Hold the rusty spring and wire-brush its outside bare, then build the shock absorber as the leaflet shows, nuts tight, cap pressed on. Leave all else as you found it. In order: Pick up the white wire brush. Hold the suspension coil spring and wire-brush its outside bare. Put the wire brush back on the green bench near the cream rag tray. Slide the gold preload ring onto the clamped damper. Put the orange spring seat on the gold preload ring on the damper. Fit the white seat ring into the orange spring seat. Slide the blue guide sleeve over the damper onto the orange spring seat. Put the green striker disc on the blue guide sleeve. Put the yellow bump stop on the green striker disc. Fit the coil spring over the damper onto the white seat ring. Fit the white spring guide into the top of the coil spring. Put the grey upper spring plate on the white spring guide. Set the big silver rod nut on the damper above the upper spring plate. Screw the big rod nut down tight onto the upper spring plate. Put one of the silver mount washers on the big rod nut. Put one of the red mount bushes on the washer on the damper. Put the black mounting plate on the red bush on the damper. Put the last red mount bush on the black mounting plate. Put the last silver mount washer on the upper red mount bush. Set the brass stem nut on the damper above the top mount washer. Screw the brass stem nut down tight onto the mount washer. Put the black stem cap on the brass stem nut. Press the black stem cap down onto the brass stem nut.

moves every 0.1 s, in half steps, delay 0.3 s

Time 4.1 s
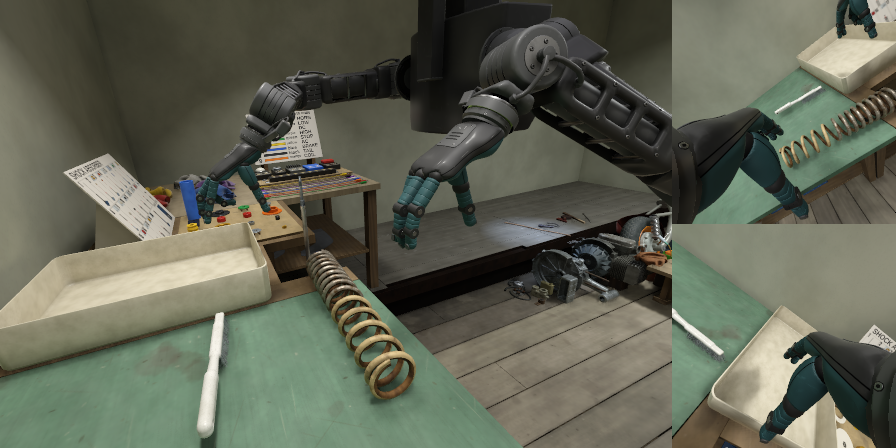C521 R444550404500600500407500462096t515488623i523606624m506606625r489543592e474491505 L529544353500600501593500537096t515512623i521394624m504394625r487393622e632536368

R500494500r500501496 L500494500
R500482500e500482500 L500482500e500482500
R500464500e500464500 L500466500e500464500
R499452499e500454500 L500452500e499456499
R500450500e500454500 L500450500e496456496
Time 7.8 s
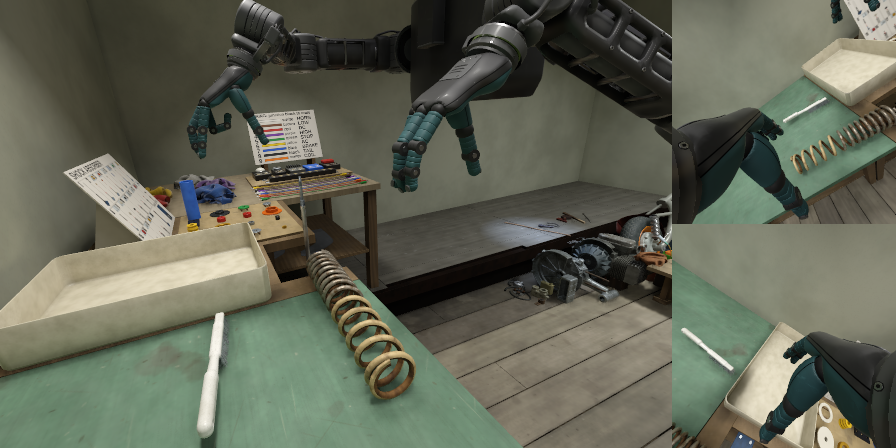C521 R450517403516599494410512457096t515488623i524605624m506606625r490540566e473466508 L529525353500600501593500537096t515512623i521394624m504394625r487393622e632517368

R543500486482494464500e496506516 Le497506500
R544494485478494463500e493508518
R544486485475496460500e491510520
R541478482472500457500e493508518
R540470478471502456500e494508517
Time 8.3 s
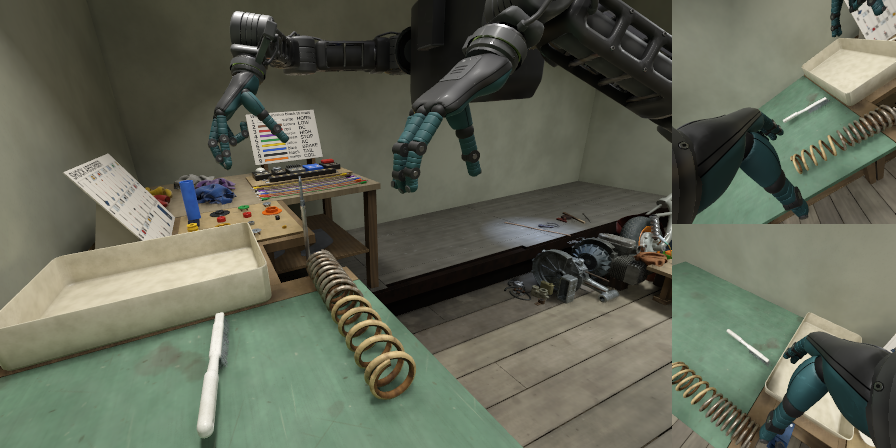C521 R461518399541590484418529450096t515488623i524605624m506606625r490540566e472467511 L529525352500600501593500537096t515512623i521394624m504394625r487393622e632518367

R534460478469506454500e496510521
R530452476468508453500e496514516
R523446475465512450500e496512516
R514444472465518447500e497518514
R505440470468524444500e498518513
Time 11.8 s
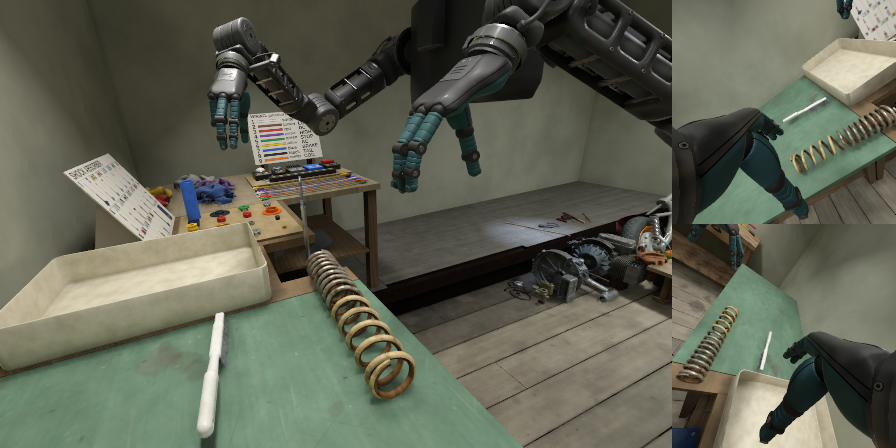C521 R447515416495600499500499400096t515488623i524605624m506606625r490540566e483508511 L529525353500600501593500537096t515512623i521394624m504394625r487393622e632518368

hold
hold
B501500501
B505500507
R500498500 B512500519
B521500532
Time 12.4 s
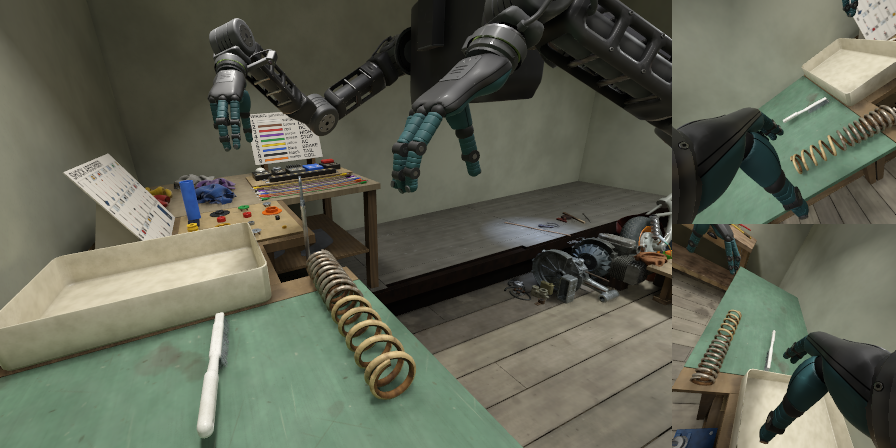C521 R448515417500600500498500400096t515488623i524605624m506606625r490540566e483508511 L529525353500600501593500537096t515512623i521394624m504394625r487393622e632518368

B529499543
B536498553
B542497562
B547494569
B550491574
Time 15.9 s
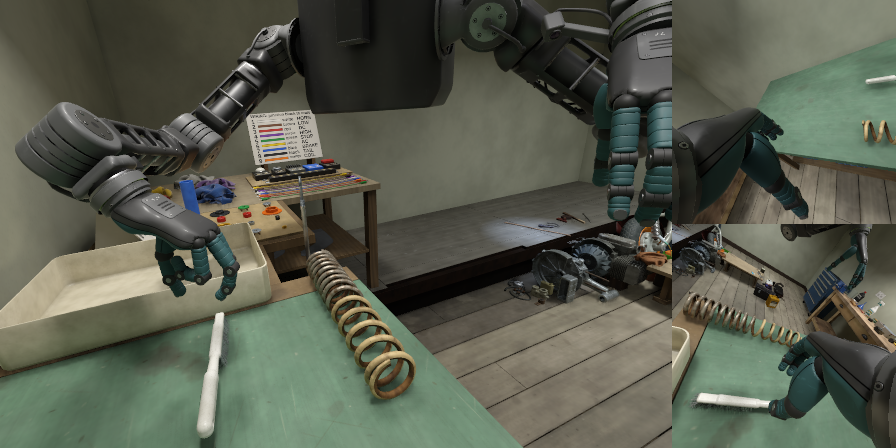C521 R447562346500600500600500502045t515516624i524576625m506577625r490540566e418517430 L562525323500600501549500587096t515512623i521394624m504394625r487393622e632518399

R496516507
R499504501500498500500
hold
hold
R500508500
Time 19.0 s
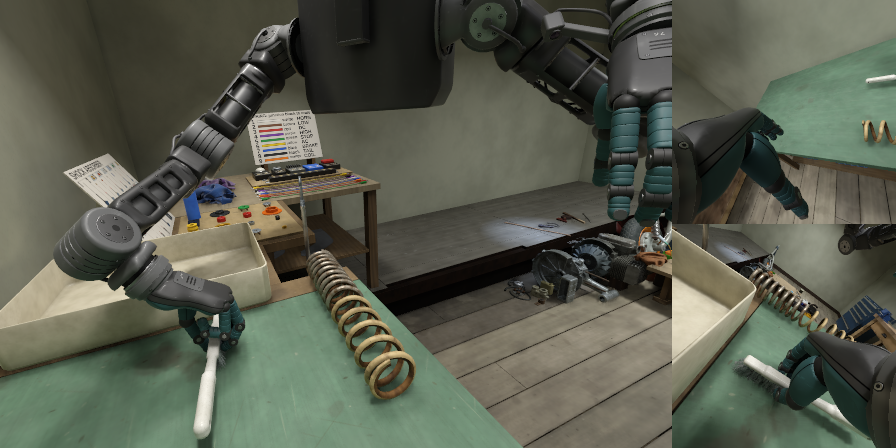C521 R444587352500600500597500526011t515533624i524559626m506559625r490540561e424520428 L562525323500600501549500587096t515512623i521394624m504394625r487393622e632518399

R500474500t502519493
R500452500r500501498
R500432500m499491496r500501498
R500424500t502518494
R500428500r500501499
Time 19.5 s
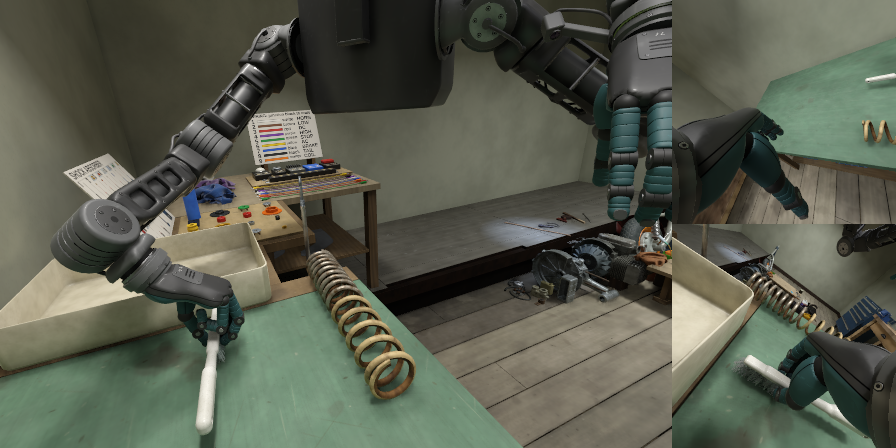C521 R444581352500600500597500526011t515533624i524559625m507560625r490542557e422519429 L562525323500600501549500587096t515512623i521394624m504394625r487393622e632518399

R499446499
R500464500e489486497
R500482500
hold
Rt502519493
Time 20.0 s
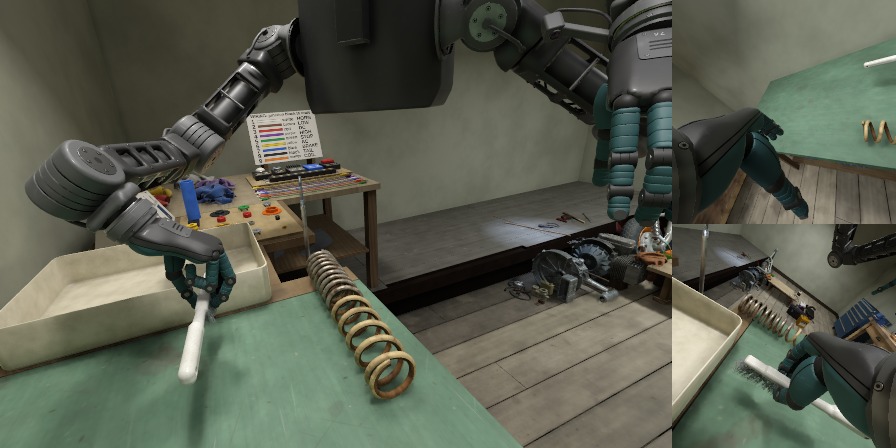C521 R444566352500600500597500526011t515533624i523559625m506559625r490543556e418517430 L562525323500600501549500587096t515512623i521394624m504394625r487393622e632518399

hold
hold
R500494500t502520492m499490495 L500494500
R500482500t502521492e500482500 L500482500e500484500
R500470500i498489496e500468500 L500470500e500468500
R500460500t502522492i498488496m500489495e500458500 L499460499e500460500
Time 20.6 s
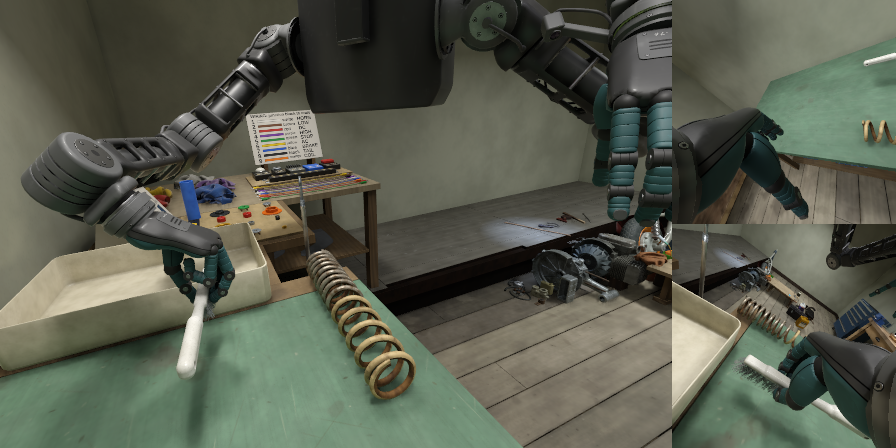C521 R444564352500600500597500526011t515533624i523559625m506560625r490543556e417516430 L562525323500600501549500587096t515512623i521394624m504394625r487393622e632518399

R500452500e499456499 L500452500e500456497
R500444500e499454499 L500446500e501452493
R500450500e499456499 L500452500e501456496
R500458500t502521492i498489496m499490495e500458500 L500458500e500460500
R500460500t502520493e501458499 L500460500e500460500
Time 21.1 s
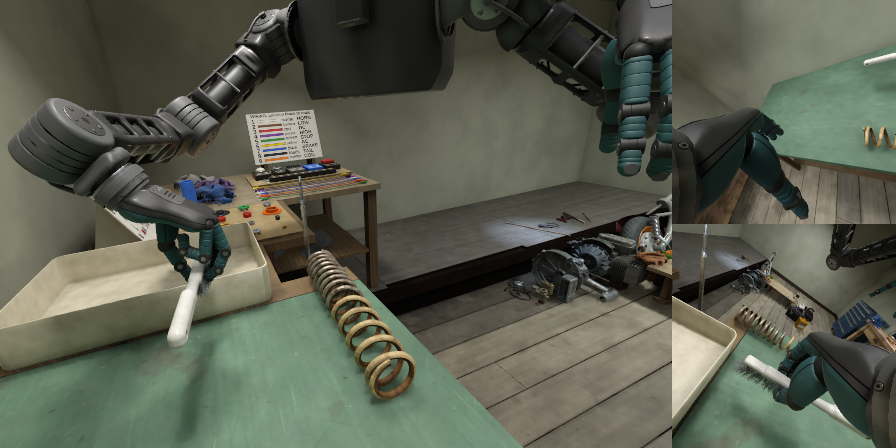C521 R444552352500600500597500526011t515533624i523559625m506559625r490543556e417505430 L562513323500600501549500587096t515512623i521394624m504394625r487393622e632507399

R501458499e501458499 L500458500e500458500
R500458500e500458500 L500458500e500458500
R500458500e500458500 L500460500e500458500
R500460500e500458500 L500460500e500458500
R500460500t501519493i499490496m500491496e501458499 L500460500e501458501
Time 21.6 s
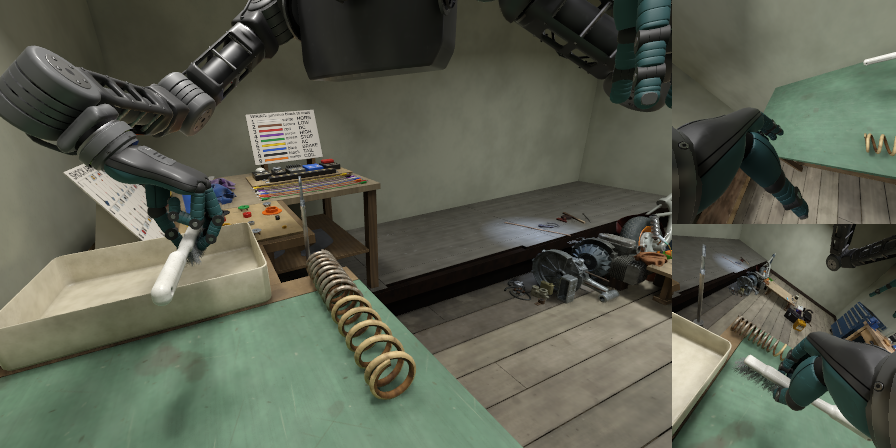C521 R444540352500600500597500526011t515533624i523559625m506559625r490543556e417494430 L562502323500600501549500587096t515512623i521394624m504394625r487393622e632496398

R500460500e500458500 L500460500e499458501
R500458500e500458500 L500458500e500458500
R500458500e500458500 L500460500e500458500
R500460500e500458500 L500460500e500460500
R500466500e501460499 L500466500e499462504
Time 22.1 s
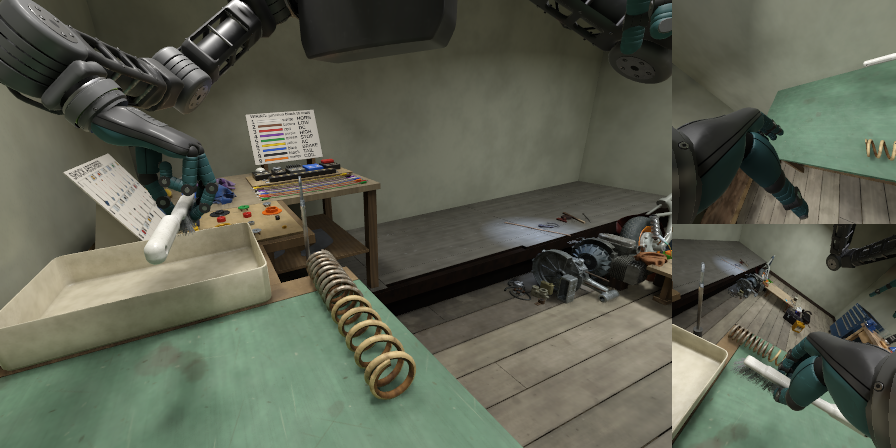C521 R444529352500600500597500526011t515533624i524559625m506559625r490543556e417482430 L561490323500600501549500587096t515512623i521394624m504394625r487393622e632484399

R500476500e503466500 L500476500e499468507
R500488500
L500498500
hold
hold
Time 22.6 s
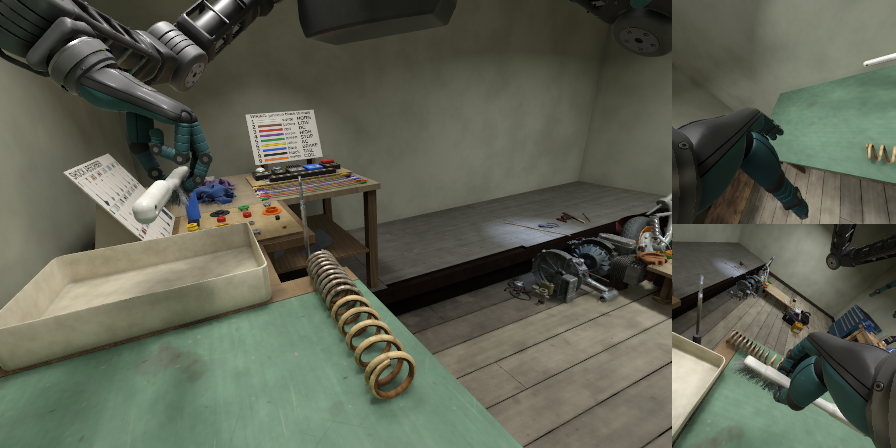C521 R444522352500600500597500526011t515533624i524559625m506560625r490543556e417474430 L562483323500600501549500587096t515512623i521394624m504394625r487393622e632476399

hold
hold
B500500493
B500500480
B500500464
B500500450
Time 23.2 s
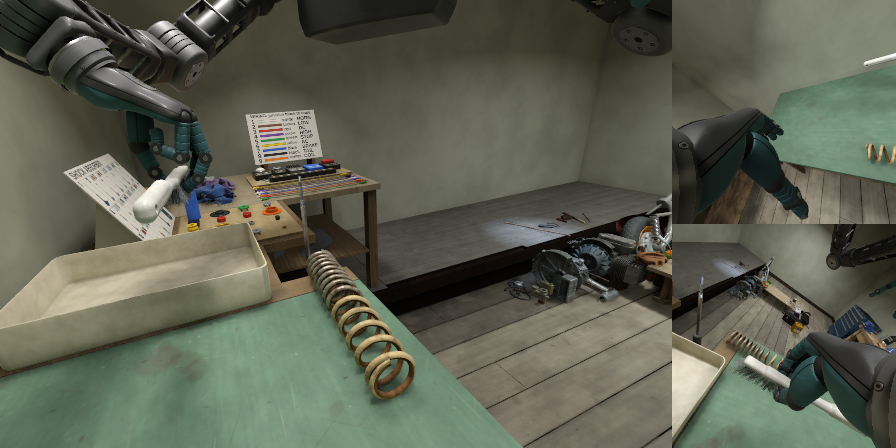C521 R444522352500600500597500526011t515533624i524559625m506560625r490543556e417473430 L561483323500600501549500587096t515512623i521394624m504394625r487393622e632476400

B500500439
Rt503520493m499490495 B501499433
B501499431
B501500433
B500500439
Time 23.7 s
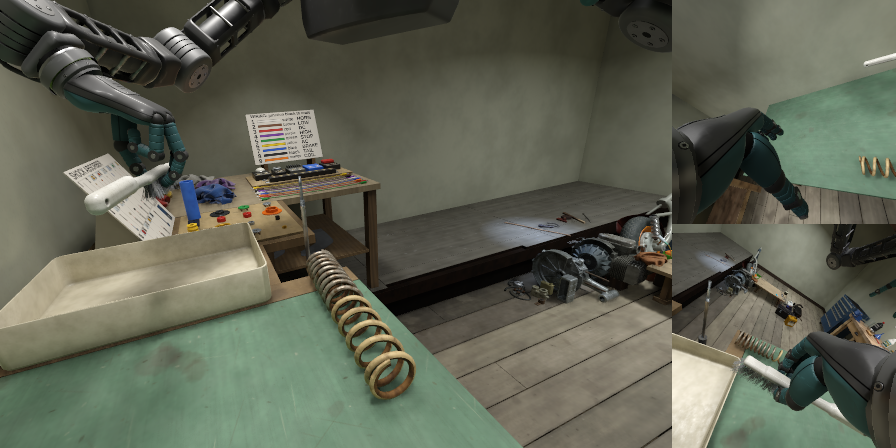C521 R427522367500600500600500509011t515533624i524559625m506560625r490543556e413473451 L538483318500600501563499578096t515512623i521394624m504394625r487393622e618476379

B500500450
B500500463
B500500479
hold
hold
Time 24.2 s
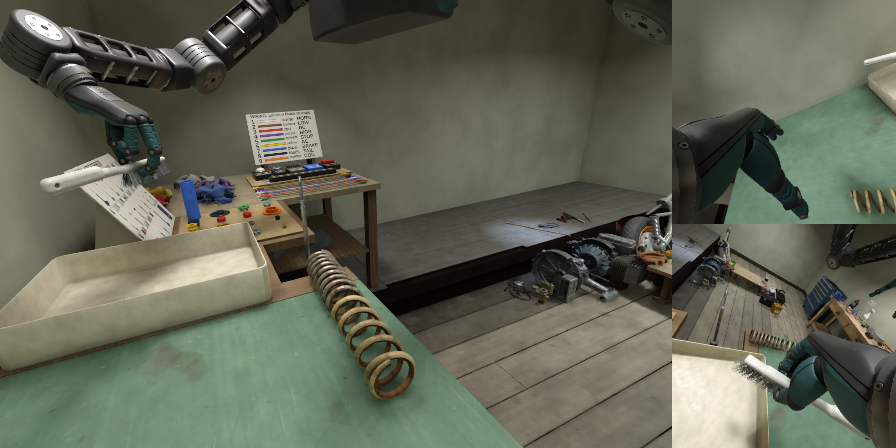C521 R410522389500600500599500488011t516533624i524559625m506559625r490543556e414473471 L508483318500600501578499563096t515512623i521394624m504394625r487393622e602476362

hold
hold
hold
L499500507501506499500t500496501i500504501m500505500r500505500
L496500518504514499500
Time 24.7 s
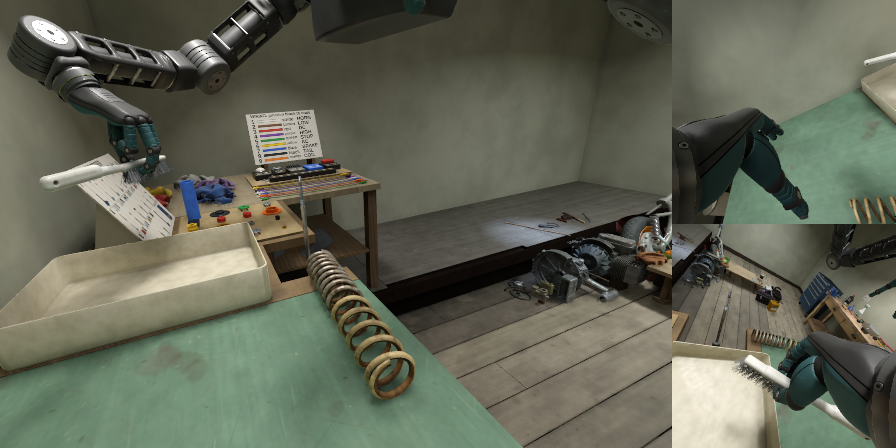C521 R408522392500600500599500484011t516533624i524559625m506559625r490543556e415473475 L503483318500600501580500560096t515512623i521394624m504394625r487393622e598476359

L494504534507526496500i500507501m500505500r500505500
L492510547510538493500t500495500i500505500m500505500r500505500
L490518555513548490500t500488502i500506501m500503500
L488526559514556492500t500497500i500501500m500503500
L488536559514558492500t500488501i500507501m500504500
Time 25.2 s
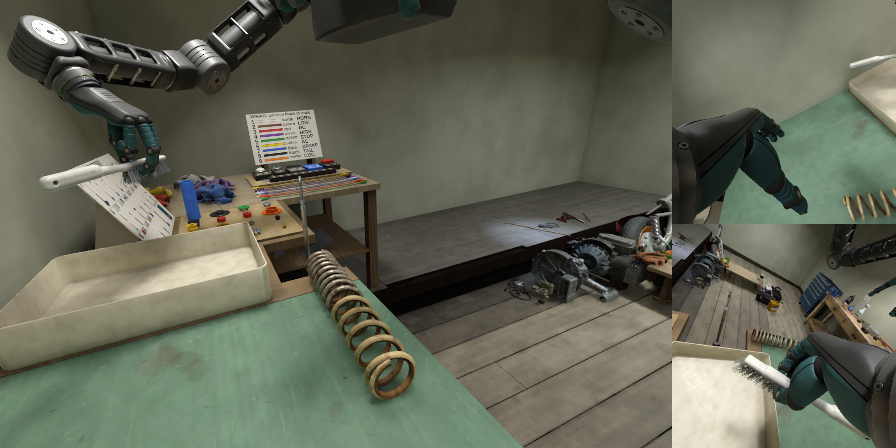C521 R408522392500600500599500484011t516533624i524559625m506559625r490543556e415473475 L502484324503600504588495548093t515508624i521401626m504399625r488399622e598474358

L488544556513558490500t500503499i500499499m500501500
L488550554511560492500
L490554549513560493500
L491558548513560493500i500498500
L491560545510560493500e466500471
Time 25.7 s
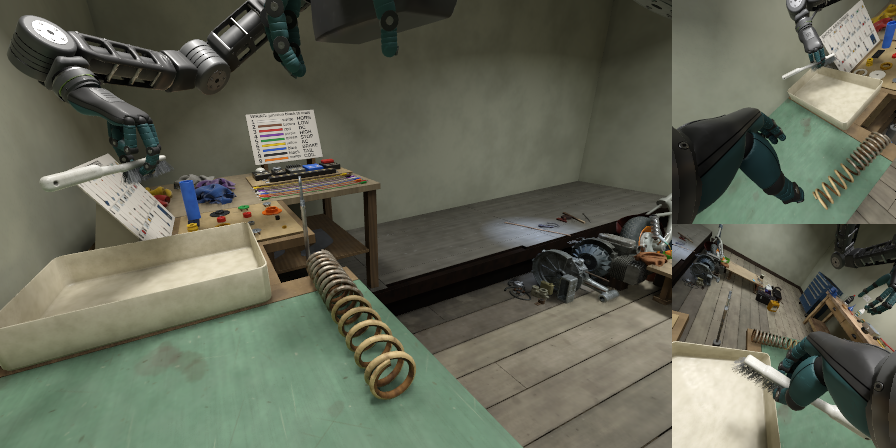C521 R408522392500600500599500484011t516533624i524559625m506559625r490543556e415473475 L500493340516598511599484496079t515499625i521406626m504404625r488402622e597470352

L491562545509560492500e456512475
L490562544509558492500e448522481
L490560541507558490500e442530487
L492560541507560490500e435538494
L493560538506560489500e434540501
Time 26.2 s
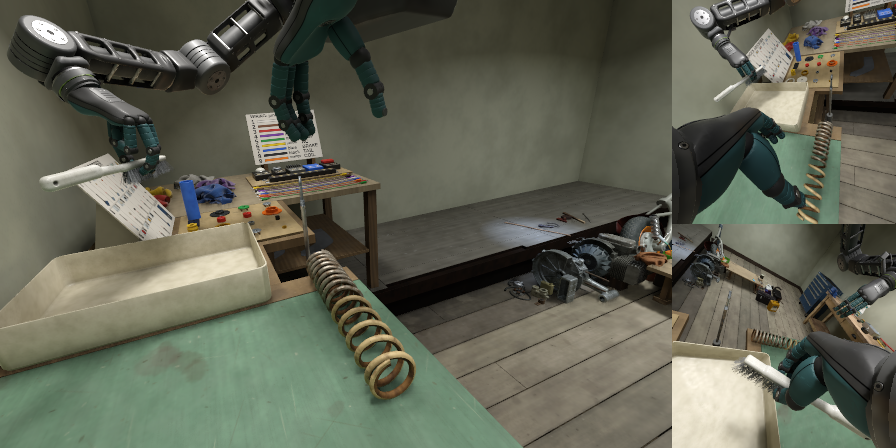C521 R408522392500600500599500484011t516533624i524559625m506559625r490543556e415473475 L498509352529595508579481442085t515503624i521403625m504403625r488402622e587471345

L493560538506560489500e432536502
L491558537504560487500e431516489
L493558535504560487500e431502481
L494558534504558487500e429500482
L495560535504558487500e427500485
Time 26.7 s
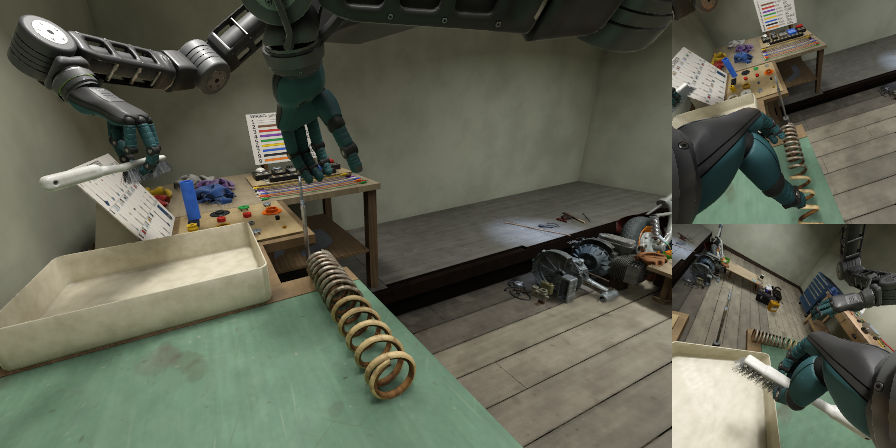C521 R408522392500600500599500484011t516533624i524559625m506559625r490543556e415473475 L496524361539592496538480410085t515503624i521403625m504403625r488402622e572479344

L495560535503560489500e422494486
L497558534503560489500e417492492
L497560534503560486500e417498503
L498560535503558486500e415500510
L497558537504558487500e414498515
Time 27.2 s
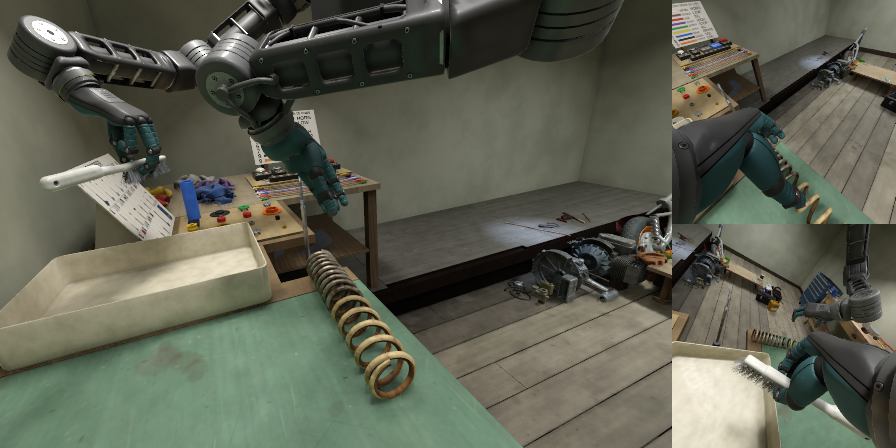C521 R408522392500600500599500484011t516533624i524559625m506559625r490543556e415474475 L495539370541588476481482403085t515503624i521403625m504403625r488402622e552479340

Rt501520493i498489496 L497558534503560489500e418504527
L500560534503560489500e420506536
L500558534504558487500e429512544
L498550527503552489500e444518549
L500542525503544492500
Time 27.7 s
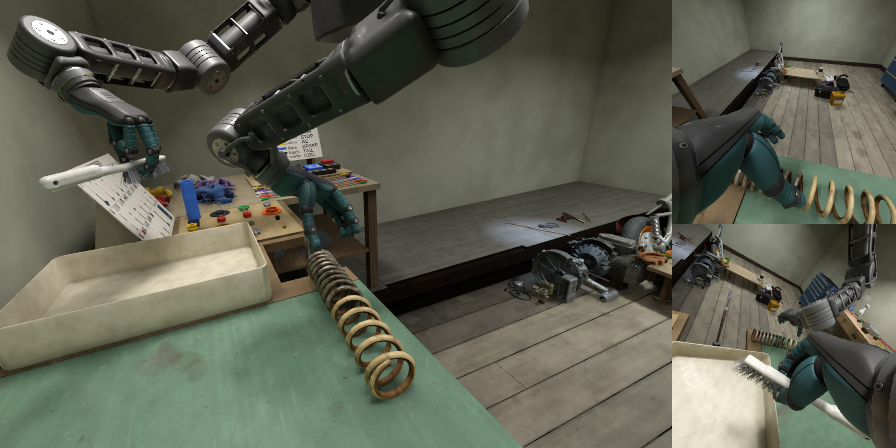C521 R408522392500600500599500484011t515533624i524559625m506559625r490543556e415473475 L494557379531584455427491433085t515503624i521403625m504403625r488402622e524479346

L501530518501532493500
L500518511501518496500
L499508504501508499500
hold
hold
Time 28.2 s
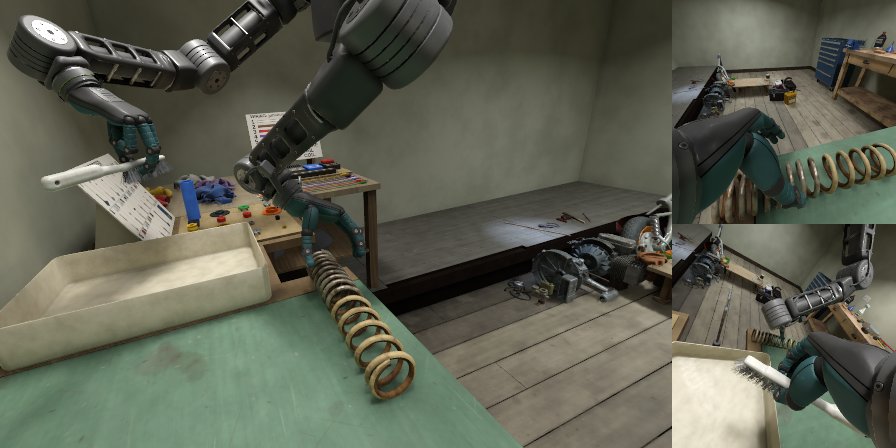C521 R408522392500600500599500484011t515532624i524559625m506559625r490543556e415473475 L493568385518583447405500467085t515503624i521403625m504403625r488402622e514483356

L497510497
L494522494
L493534493
L492542494
L493548496
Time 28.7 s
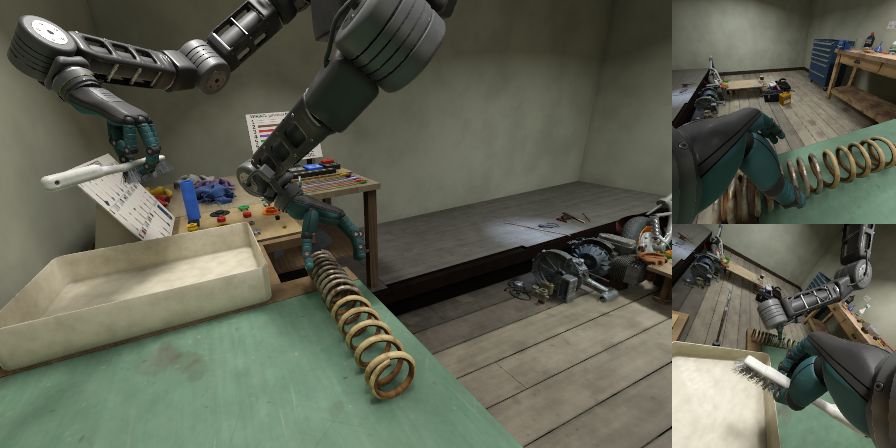C521 R408522392500600500599500484011t515532624i524559625m506559625r490543556e415473475 L492571385517583447405500469085t515503624i521403625m504403625r488402622e514484358

L499548499
L500538500
L500526500
L500514500
hold
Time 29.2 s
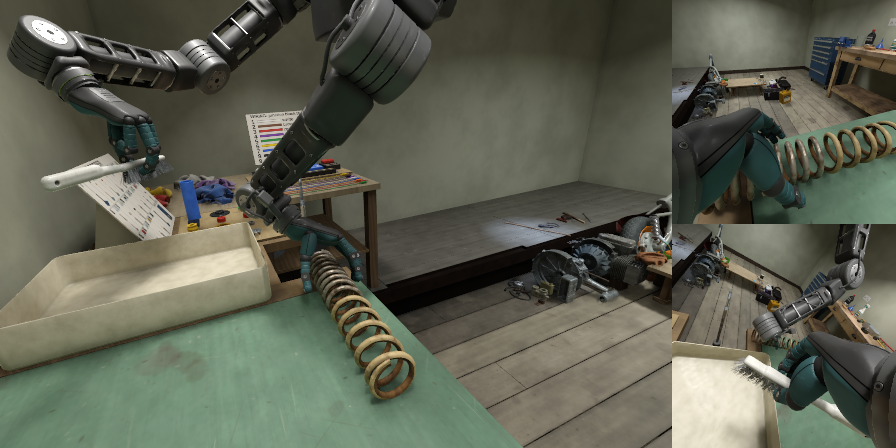C521 R408522392500600500599500484011t515532624i524559625m506559625r490543556e415473475 L491582384517583447405500469085t515503624i521403625m504403625r488402622e512488365

hold
Lt500493500i500506500m500506500r500506500
Lt500487500i500512500m500512500r500512500
Lt500488500i500512500m500512500r500512500
Lt500488500i500512500m500512500r500512500
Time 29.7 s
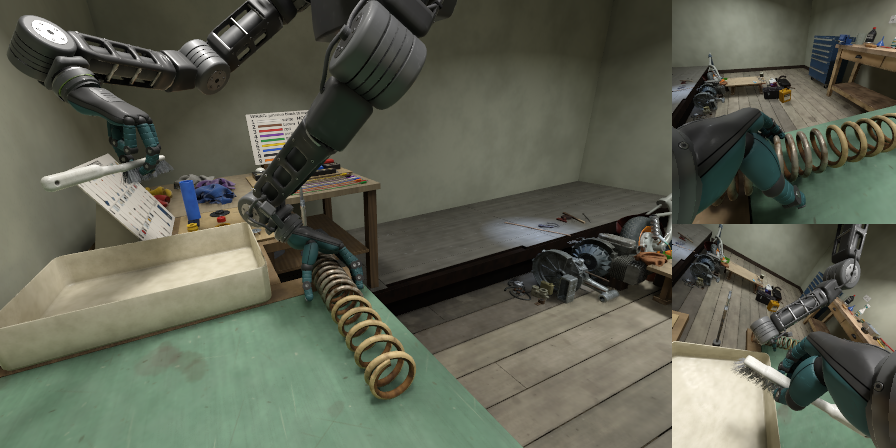C521 R408522392500600500599500484011t515532624i524559625m506559625r490543556e415473475 L491585384517583447405500469083t515502624i521404625m504404625r488403622e512488366

Lt500489500i500499500m500501500r500512500
Lt500497500i500502500m500501500r500503500
Lt501487499i500507500m500503499r500501500
Lt502478497i500515499m500508499r500503499
L499500499t502476496i500515499
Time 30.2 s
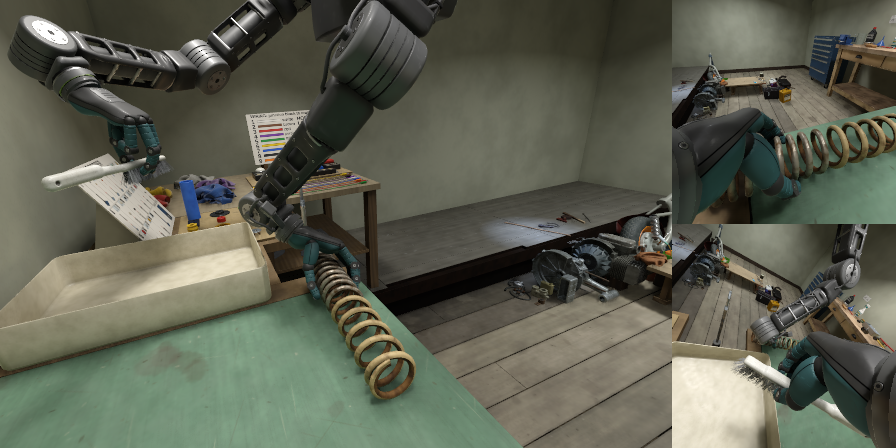C521 R408522392500600500599500484011t515532624i524559625m506559625r490543556e415473475 L492585384517583447405500469061t515490625i521413625m504414626r487418622e512488366

Lt502474495i500515498m500511498
L500498497t502474495i501514498m500512498r500505500
L500492497t505475495i500514498m500513498
L500486497r500505500
L499482499
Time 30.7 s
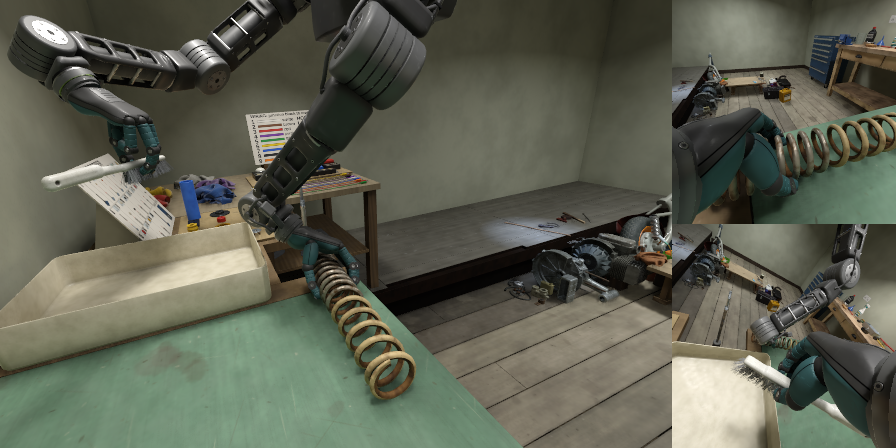C521 R408522393500600500599500484011t515532624i524559625m506559625r490543556e415473475 L491585384517583447405500469052t512485624i521419625m503416625r487417621e512489367

L497482500t507474495i500512499m501510498r500505499
L499486501
hold
hold
hold
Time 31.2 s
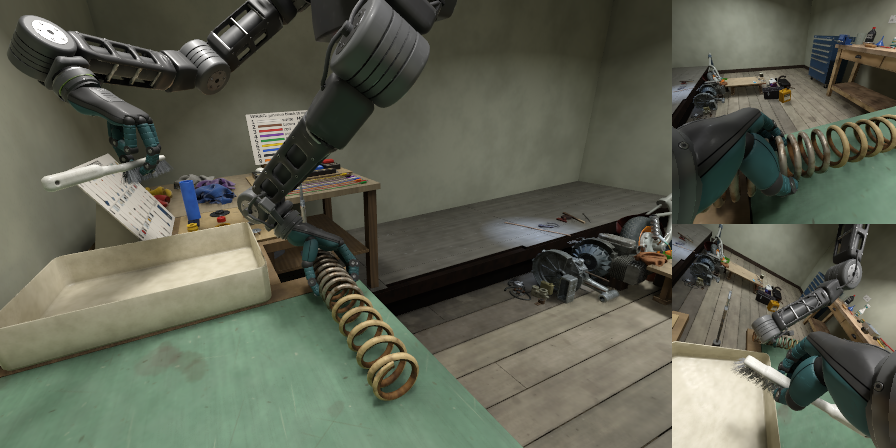C521 R408522393500600500599500484011t515532624i524559625m506559625r490543556e415473475 L491583384517583447405500469051t513485624i521420625m503418625r487418621e512488364

L501494499499504499500
L503494497499510499500
L506494494500520500500
L507494493500530500500
L509496489497536500500
L510494490497538500500
